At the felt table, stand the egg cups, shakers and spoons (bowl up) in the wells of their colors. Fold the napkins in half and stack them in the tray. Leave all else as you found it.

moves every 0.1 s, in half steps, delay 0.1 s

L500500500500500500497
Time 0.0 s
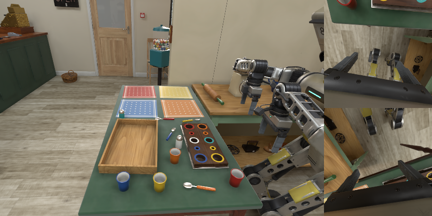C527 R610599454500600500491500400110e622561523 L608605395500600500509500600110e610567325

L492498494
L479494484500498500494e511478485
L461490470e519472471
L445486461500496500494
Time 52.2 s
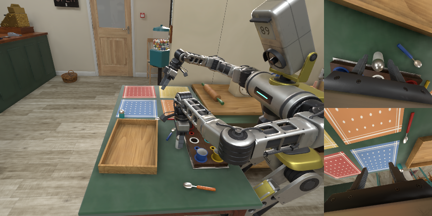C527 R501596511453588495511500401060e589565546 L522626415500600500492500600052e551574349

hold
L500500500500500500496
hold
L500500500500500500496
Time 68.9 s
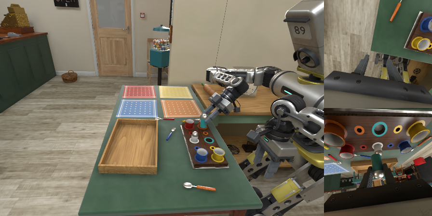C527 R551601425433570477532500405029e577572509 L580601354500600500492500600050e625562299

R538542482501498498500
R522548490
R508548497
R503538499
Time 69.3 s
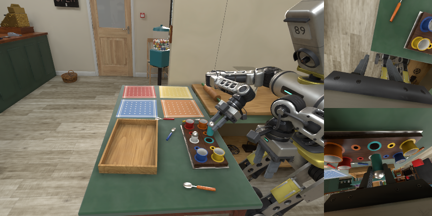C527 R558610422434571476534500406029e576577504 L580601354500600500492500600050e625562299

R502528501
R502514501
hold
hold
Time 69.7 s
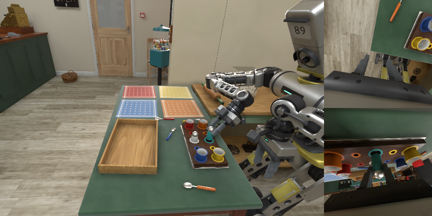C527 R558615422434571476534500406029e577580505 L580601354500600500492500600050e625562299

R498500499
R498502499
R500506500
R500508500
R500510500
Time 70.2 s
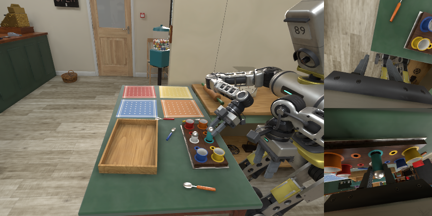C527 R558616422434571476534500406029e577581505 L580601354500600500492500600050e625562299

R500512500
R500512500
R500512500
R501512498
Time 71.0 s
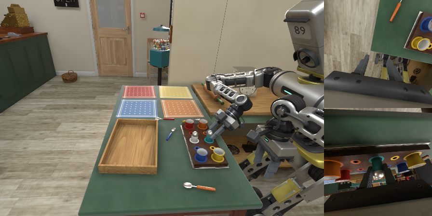C527 R558621422434571476534500406029e578583505 L580601354500600500492500600050e625562299

R500508500
hold
hold
R500504500500500500521
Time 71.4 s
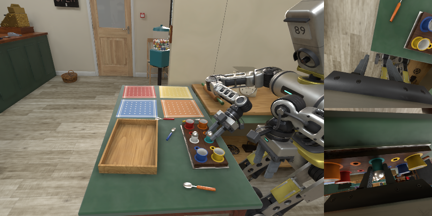C527 R558622421434571476534500406029e578584505 L580601354500600500492500600050e625562299

hold
hold
hold
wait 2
R504480502
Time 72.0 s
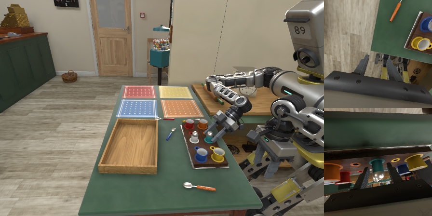C527 R558623421434571476534500406050e578584505 L580601354500600500492500600050e625562299

R507458503
R511438505
R509426504497504497500
R499434506489512491500
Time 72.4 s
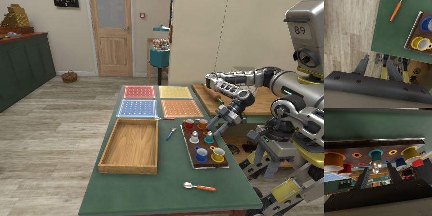C527 R559612422434571476533500406050e577580505 L580601354500600500492500600050e625562299

R487454510480518487497
R479474513476522485500
R476488511475524483500e512516523
R474494510475524483500
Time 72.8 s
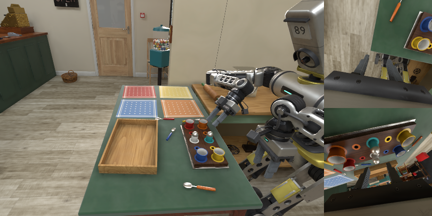C527 R557603424438574474519483403047e577576507 L580601354500600500492500600050e625562299

R474494510475524483500
R476492509475522483500
R474492510477522483497
R474492510477524483500
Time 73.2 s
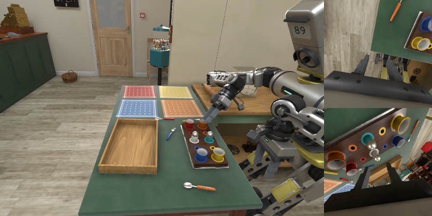C527 R551602426443577471499464407047e580579511 L580601354500600500492500600050e625562299

R474492509474524484500
R474492509474524484500
R474492509475522483500
R474492510475522483500
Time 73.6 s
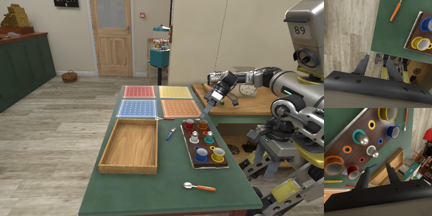C527 R546600428447578466477449417044e582581514 L580601354500600500492500600050e625562299

R476492511477524483497
R476492509477524483500
R474492509475524483500
R474494509475524483500
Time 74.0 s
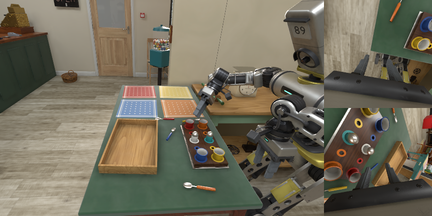C527 R540599430451578461457439433041e584583516 L580601354500600500492500600050e625562299

R474494509477524483500
R475500507480524480500
R475506507484524478497
R475508507484526478500
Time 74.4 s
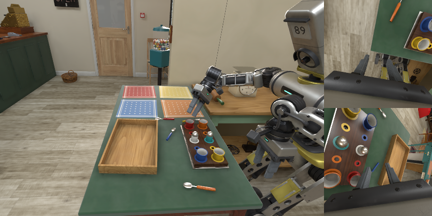C527 R535598432455578457437438453041e585585517 L580601354500600500492500600050e625562299

R477508508485526478500
R478508506486526477500
R476510505484526476500
R476512505484526476500
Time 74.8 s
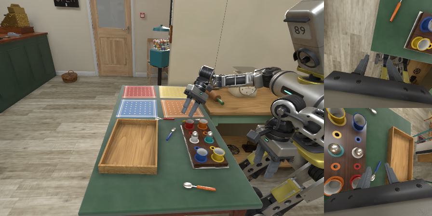C527 R530600434460581456420446474038e584586515 L580601354500600500492500600050e625562299

R478510506486524477497
R478508506486524477500
R476508505486526477500
R476510505484526476500
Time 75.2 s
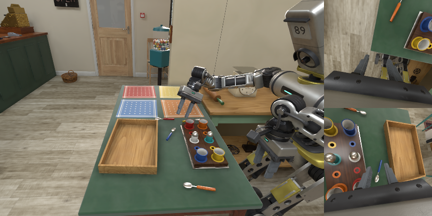C527 R525602435467582454408460495035e583587512 L580601354500600500492500600050e625562299

R476508505484526478500
R478508506485526478500
R476508505486526477497
R476508505486526477500
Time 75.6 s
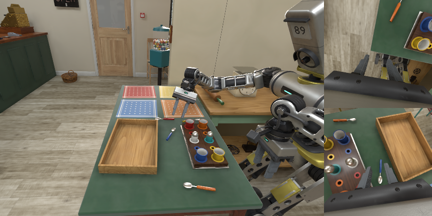C527 R520604436472582451404477517035e582588510 L580601354500600500492500600050e625562299

R476512505486526477500
R479530504487522479500
R481550503488520482500
R489562504491512490500
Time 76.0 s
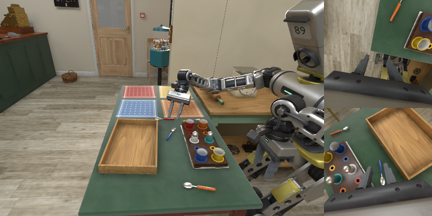C527 R515609437477582447407496536032e581589507 L580601354500600500492500600050e625562299

R497562503
R499552502
R500536500
R501518498
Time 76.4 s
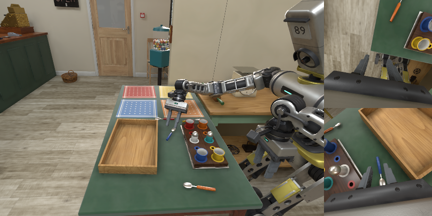C527 R514621437477581446408500539032e584595507 L580601354500600500492500600050e625562299

hold
R500502500
hold
R500500500
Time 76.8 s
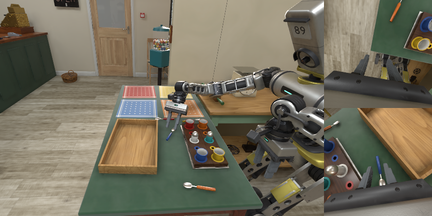C527 R514622437477581446408500539032e584596507 L580601354500600500492500600050e625562299

hold
hold
hold
R498498499
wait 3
R500504500
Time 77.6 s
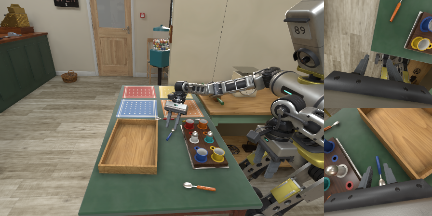C527 R514622437477581446408500539032e584596506 L580601354500600500492500600050e625562299

R500508500
R500512500
R501512498
R501512498
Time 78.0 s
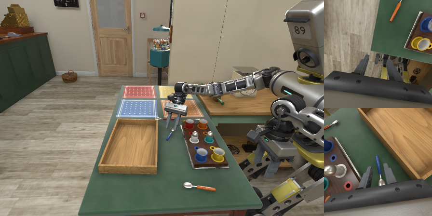C527 R514624437477581446408500539032e584596506 L580601354500600500492500600050e625562299

R500512500501502498500
R500512500
R500512500
R502512501
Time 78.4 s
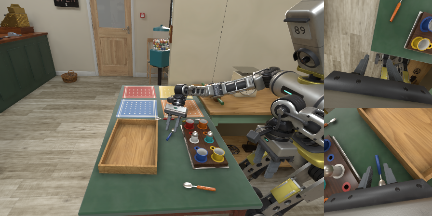C527 R514626437477581446408501540032e584597506 L580601354500600500492500600050e625562299

R500512500e504512495
R500510500
R500512500
R499510502
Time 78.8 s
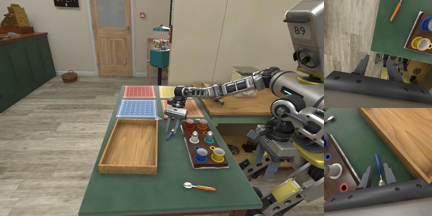C527 R514629437477581446408501540032e585599505 L580601354500600500492500600050e625562299

R500512500
R501510498
R500506500
R500502500
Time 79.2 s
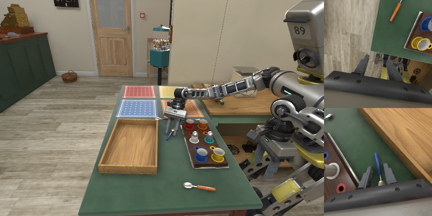C527 R514631437477581446408501540032e586600505 L580601354500600500492500600050e625562299

hold
hold
R500500500500500500492
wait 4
R500500500500500500492
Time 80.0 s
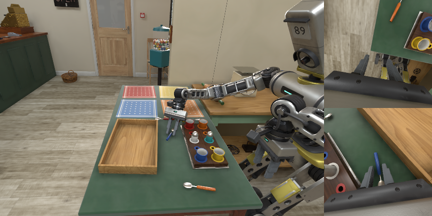C527 R514631437477581446408501540024e586600505 L580601354500600500492500600050e625562299

hold
R500500500500500500493
hold
R500500500500500500496
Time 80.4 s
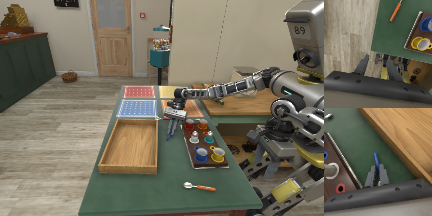C527 R514631437477581446408501540010e586600505 L580601354500600500492500600050e625562299

hold
R500500500500500500496
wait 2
R500482500
R500460500
R500436500
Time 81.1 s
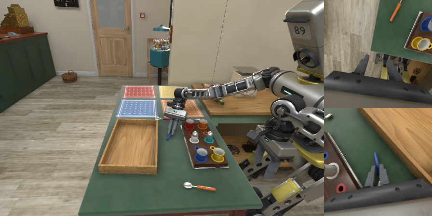C527 R514630437477581446408501540010e585599505 L580601354500600500492500600050e625562299

R500420500
R501412498501498503500
R503414497503496503500
R509430493508490512500
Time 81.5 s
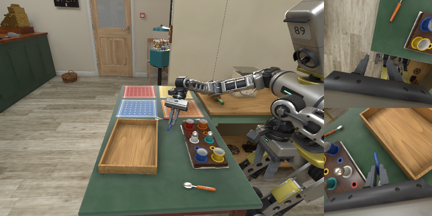C527 R514614436477581446408500539010e582593506 L580601354500600500492500600050e625562299

R513450486511482520500
R516472483514478523500
R516484483516476524500
R516490483516476524500
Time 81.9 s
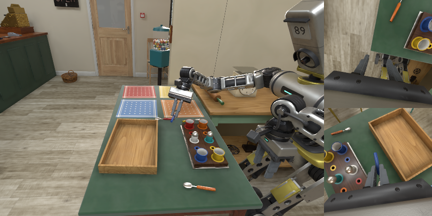C527 R516603434472582450405485528010e580588506 L580601354500600500492500600050e625562299

R516490483515476526500
R516492483515478526500
R516492483515478526500
R517490481516476524500
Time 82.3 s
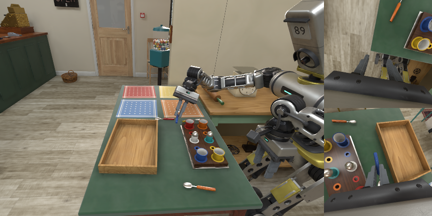C527 R520600430465581454407465509010e580586507 L580601354500600500492500600050e625562299

R517490481516476524500
R517490481515478526500
R516490483513478525500
R516490483516476524500
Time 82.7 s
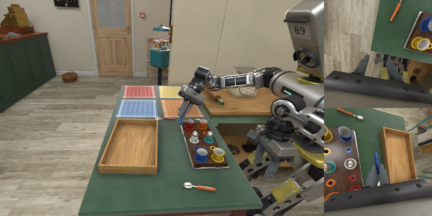C527 R524598426457579456416448488010e580585507 L580601354500600500492500600050e625562299

R517490481516476524500
R517490481515476526500
R517490481515478526500
R516492483518478523500
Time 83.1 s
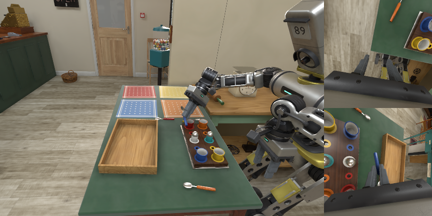C527 R527596423450575457431436468010e579584507 L580601354500600500492500600050e625562299

R515494480519478521500
R513498484524480521500
R515500487527482518500
R515502487528482516500
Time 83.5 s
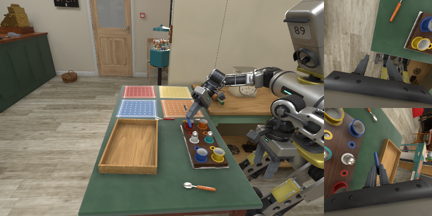C527 R530595419444572460449432448010e578581506 L580601354500600500492500600050e625562299

R513502486528482516500
R515502487530484517500
R515500487530484517500
R513502486528484516500e491488476
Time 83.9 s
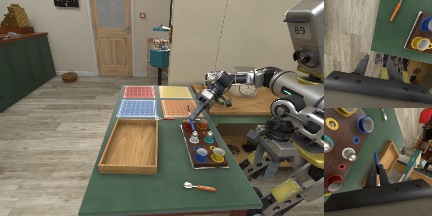C527 R533595416440573468465440428010e576577502 L580601354500600500492500600050e625562299

R512502488528484516500e491490474
R512502488530484517500
R513500486530482517500
R513500486530482517500
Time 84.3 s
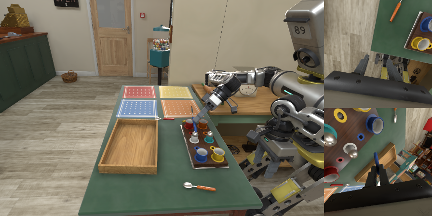C527 R536596413434571476482453413010e573574497 L580601354500600500492500600050e625562299

R513500486528484516500
R513502486528484516500
R513500486530482517500
R515500487530482517500
